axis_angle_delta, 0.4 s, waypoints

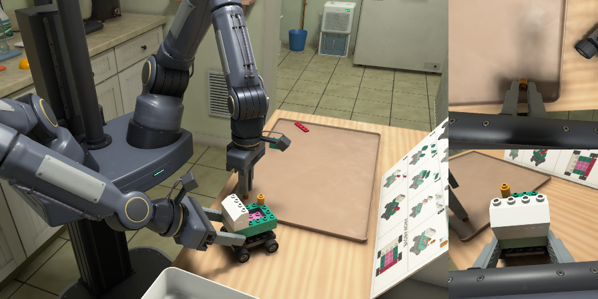R 512 -13 57, 34 80 -49, 92 -39 0, 63. L 422 137 35, 0 0 -100, 24 -97 0, 12. Base. Camera 936 -464 609, -60 62 -51, 72 69 -1

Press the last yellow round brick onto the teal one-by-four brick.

right position: 0.0 0.1 -0.3; rotation: -0.68 0.62 0.39 1.0; gripper: 5.3
left position: 0.0 0.0 -0.1; rotation: 0.88 0.47 0.04 0.5; gripper: 0.0
base: 0.0 0.0 0.0
